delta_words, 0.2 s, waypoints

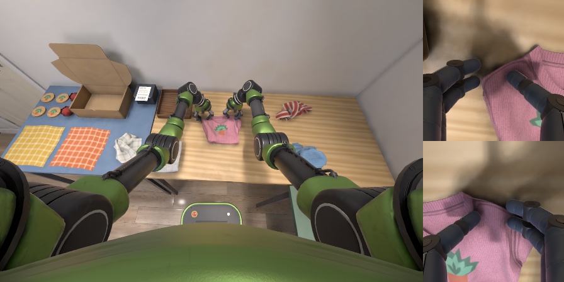R 128 810 578, 0 100 0, 100 0 0, 31, tips 0 -24 146, 12 23 147, -12 24 147. L -47 811 567, -1 100 0, 100 1 0, 31, tips 0 25 146, 12 -23 147, -12 -23 147. Base. Head 0 63. Camera 833, 0 89 45, 100 0 0

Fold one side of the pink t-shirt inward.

R down 2t500500500i500500500m500500500 L down 2 open 1t500500500i500500500m500500500 B500500500
